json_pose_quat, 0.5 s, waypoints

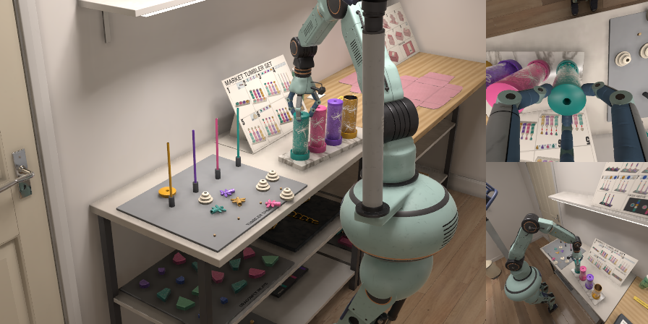R 431 -254 189, 0 -1 -100, 64 76 -1, 50, tips 0 -33 145, 29 17 145, -28 16 145. Base. Camera -680 1596 1057, 53 -72 -44, -80 -59 0
{"arm": {"position": [0.431, -0.254, 0.189], "rotation": [0.000, -0.343, -0.939, 0.003], "gripper": 0.050, "thumb": [0.000, -0.033, 0.145], "index": [0.029, 0.017, 0.145], "middle": [-0.028, 0.016, 0.145]}, "base": [0.000, 0.000, 0.000]}

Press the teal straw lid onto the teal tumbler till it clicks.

{"arm": {"position": [0.431, -0.254, 0.210], "rotation": [0.005, -0.343, -0.939, 0.001], "gripper": 0.035, "thumb": [0.000, -0.009, 0.136], "index": [0.000, 0.000, 0.131], "middle": [0.001, -0.001, 0.130]}}
